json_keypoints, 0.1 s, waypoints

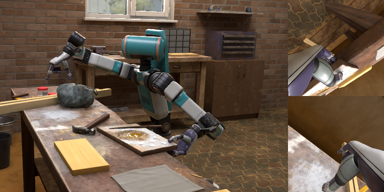R 624 14 204, 0 0 -100, 100 0 0, 65, tips 15 -10 122, 16 103 119, 7 37 87, -9 31 78, -18 32 71. L 304 649 10, 98 6 17, -17 -1 98, 25, tips 16 -29 121, 21 -67 122, 4 -71 122, -12 -71 119, -28 -73 108. Camera 1029 1916 525, -42 -88 -21, -91 42 3
{"right": {"points": [624.5, 14.0, 324.2, 581.8, 14.0, 204.3, 666.8, 14.1, 204.2], "thumb": [14.9, -10.0, 122.0], "index": [15.9, 103.2, 118.6], "middle": [6.5, 36.6, 87.3], "ring": [-8.7, 31.3, 78.4], "little": [-18.5, 32.2, 70.6]}, "left": {"points": [186.2, 641.3, -11.1, 300.2, 648.5, 31.9, 308.0, 649.0, -12.0], "thumb": [15.7, -29.5, 120.6], "index": [21.0, -67.3, 122.4], "middle": [4.2, -70.8, 122.1], "ring": [-12.2, -70.9, 119.4], "little": [-27.6, -72.5, 107.7]}}

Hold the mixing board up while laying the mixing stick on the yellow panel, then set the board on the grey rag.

{"right": {"points": [624.3, 14.1, 324.5, 581.6, 14.2, 204.6, 666.7, 14.2, 204.5], "thumb": [14.8, -9.7, 122.0], "index": [15.8, 103.4, 119.0], "middle": [6.4, 36.6, 88.0], "ring": [-8.8, 31.2, 78.0], "little": [-18.1, 32.2, 70.7]}, "left": {"points": [188.3, 641.0, -10.6, 302.7, 648.5, 30.1, 309.7, 649.0, -9.3], "thumb": [15.4, -24.6, 121.4], "index": [21.1, -70.1, 122.7], "middle": [4.3, -69.8, 122.4], "ring": [-12.2, -71.7, 119.5], "little": [-27.6, -72.9, 108.1]}}
